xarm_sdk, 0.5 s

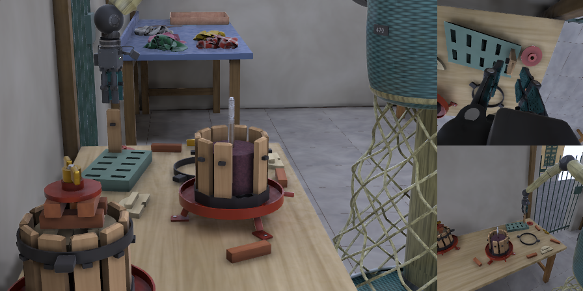R 851 -442 934, 0 0 -100, -56 -83 0, 36. Base. Camera 1421 1436 1363, -42 -86 -29, -90 44 0
arm.set_servo_cartesian([850.8, -441.7, 934.1, -180.0, 0.0, -33.8])
arm.set_gripper_position(276)
base.move(0.0, 0.0, 0.0)

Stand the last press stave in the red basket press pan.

arm.set_servo_cartesian([851.5, -444.0, 905.2, -180.0, 0.0, -33.8])
